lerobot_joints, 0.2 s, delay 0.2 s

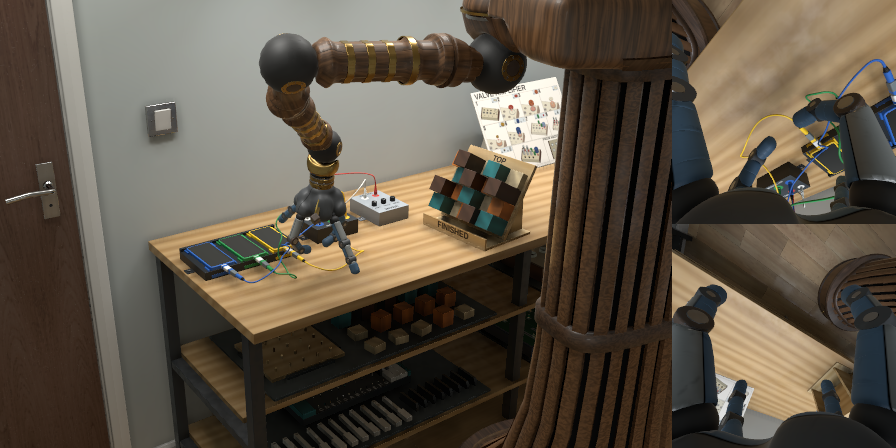R joints 100 82 -89 134 85 -96 -57, 411 -496 283, 0 0 -100, 0 100 0, 195, tips 0 -110 179, 109 0 179, 0 109 179, -109 0 179. L joints 94 98 -131 129 60 -49 -28, 392 526 85, 13 4 -99, -30 95 0, 39, tips 0 30 163, 146 0 158, 0 -29 163, -146 0 157. Torso joints 410. Base. Camera -1331 1165 938, 85 -34 -39, -38 -93 -1
{"right_j1.pos": 100.3, "right_j2.pos": 82.2, "right_j3.pos": -89.1, "right_j4.pos": 133.5, "right_j5.pos": 84.9, "right_j6.pos": -96.0, "right_j7.pos": -57.1, "right_grip.pos": 100, "right_thumb_x.pos": 0.0, "right_thumb_y.pos": -109.6, "right_thumb_z.pos": 178.9, "right_index_x.pos": 109.5, "right_index_y.pos": 0.0, "right_index_z.pos": 179.0, "right_middle_x.pos": 0.0, "right_middle_y.pos": 109.4, "right_middle_z.pos": 179.0, "right_ring_x.pos": -109.4, "right_ring_y.pos": 0.0, "right_ring_z.pos": 179.0, "left_j1.pos": 93.9, "left_j2.pos": 98.3, "left_j3.pos": -131.2, "left_j4.pos": 129.0, "left_j5.pos": 59.6, "left_j6.pos": -49.4, "left_j7.pos": -27.7, "left_grip.pos": 20, "left_thumb_x.pos": 0.0, "left_thumb_y.pos": 29.6, "left_thumb_z.pos": 162.7, "left_index_x.pos": 145.9, "left_index_y.pos": 0.1, "left_index_z.pos": 157.6, "left_middle_x.pos": 0.1, "left_middle_y.pos": -29.4, "left_middle_z.pos": 162.9, "left_ring_x.pos": -146.1, "left_ring_y.pos": -0.4, "left_ring_z.pos": 157.2, "t1.pos": 409.8, "forward.pos": 0.0, "left.pos": 0.0, "turn_left.pos": 0.0}

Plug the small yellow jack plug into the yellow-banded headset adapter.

{"right_j1.pos": 100.2, "right_j2.pos": 82.2, "right_j3.pos": -89.1, "right_j4.pos": 133.5, "right_j5.pos": 84.9, "right_j6.pos": -96.0, "right_j7.pos": -57.0, "right_grip.pos": 100, "right_thumb_x.pos": 0.0, "right_thumb_y.pos": -109.6, "right_thumb_z.pos": 178.9, "right_index_x.pos": 109.4, "right_index_y.pos": 0.0, "right_index_z.pos": 179.0, "right_middle_x.pos": 0.0, "right_middle_y.pos": 109.4, "right_middle_z.pos": 179.0, "right_ring_x.pos": -109.4, "right_ring_y.pos": 0.0, "right_ring_z.pos": 179.0, "left_j1.pos": 98.3, "left_j2.pos": 102.9, "left_j3.pos": -130.7, "left_j4.pos": 135.6, "left_j5.pos": 59.8, "left_j6.pos": -49.1, "left_j7.pos": -27.0, "left_grip.pos": 20, "left_thumb_x.pos": 0.0, "left_thumb_y.pos": 29.4, "left_thumb_z.pos": 162.7, "left_index_x.pos": 146.2, "left_index_y.pos": 0.2, "left_index_z.pos": 157.3, "left_middle_x.pos": 0.1, "left_middle_y.pos": -29.7, "left_middle_z.pos": 162.6, "left_ring_x.pos": -146.1, "left_ring_y.pos": 0.6, "left_ring_z.pos": 157.2, "t1.pos": 409.4, "forward.pos": 0.1, "left.pos": 0.0, "turn_left.pos": 0.0}
